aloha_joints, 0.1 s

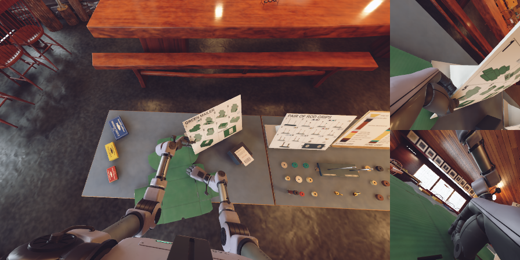R joints -5 -9 55 86 -64 -129, 271 67 818, 21 63 -74, 23 71 67, 0, tips 21 44 80, 20 46 124, 5 43 74, -11 40 66, -27 38 59. L joints 0 -7 80 42 -54 49, 462 49 917, 9 -96 -25, -67 -25 70, 0, tips 13 -47 122, 22 -59 124, 5 -61 124, -12 -62 121, -30 -58 109. Torso joints 679. Base. Head 8 68. Camera 216 8 1766, 36 5 -93, 14 -99 0
[0.002, -0.122, 1.391, 0.736, -0.935, 0.855, 0.00, 0.013, -0.047, 0.122, 0.022, -0.059, 0.124, 0.005, -0.061, 0.124, -0.012, -0.062, 0.121, -0.030, -0.058, 0.109, -0.086, -0.155, 0.965, 1.498, -1.114, -2.246, 0.00, 0.021, 0.044, 0.080, 0.020, 0.046, 0.124, 0.005, 0.043, 0.074, -0.011, 0.040, 0.066, -0.027, 0.038, 0.059, 0.679, 0.000, 0.000, 0.000, 0.140, 1.194]

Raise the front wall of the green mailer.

[0.003, -0.119, 1.390, 0.744, -0.939, 0.854, 0.00, 0.021, -0.079, 0.101, 0.020, -0.041, 0.116, 0.005, -0.051, 0.120, -0.012, -0.061, 0.121, -0.030, -0.059, 0.109, -0.003, -0.141, 0.781, 1.567, -1.109, -2.359, 0.00, 0.021, 0.044, 0.080, 0.021, 0.046, 0.124, 0.005, 0.043, 0.075, -0.011, 0.040, 0.066, -0.027, 0.038, 0.059, 0.679, 0.000, 0.000, 0.000, 0.137, 1.194]
